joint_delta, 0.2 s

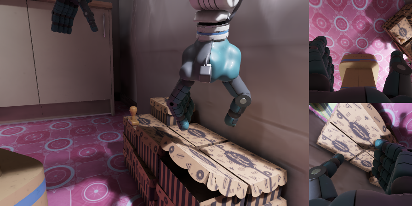R joints -12 57 74 72 -45 -114, 345 -657 381, 30 0 -95, -1 100 0, 78, tips 0 -57 181, 43 46 184, 14 46 184, -14 46 184, -43 46 184. L joints 63 -12 67 -2 -116 115, 623 -26 642, 0 0 -100, 0 -100 0, 156, tips 0 97 180, 43 -93 183, 14 -93 183, -14 -93 183, -43 -93 183. Torso joints 252. Camera -108 -687 513, 91 34 -24, 35 -94 2

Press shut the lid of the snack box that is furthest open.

R516474422557546398484t500511500i500495500m500495500r500495500l500495500 L500500499500500500500
